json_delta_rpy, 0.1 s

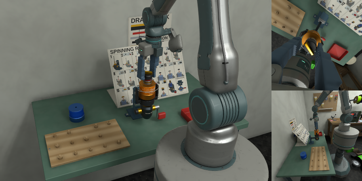R 431 152 269, 1 0 -100, 56 -83 0, 46. Base. Camera -631 266 836, 85 -4 -52, -3 -100 2

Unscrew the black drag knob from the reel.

{"arm": {"position": {"x": 0.0, "y": 0.1, "z": -0.3}, "rotation": {"roll": 0.0, "pitch": 0.0, "yaw": -0.2}, "grip": 0.30}}
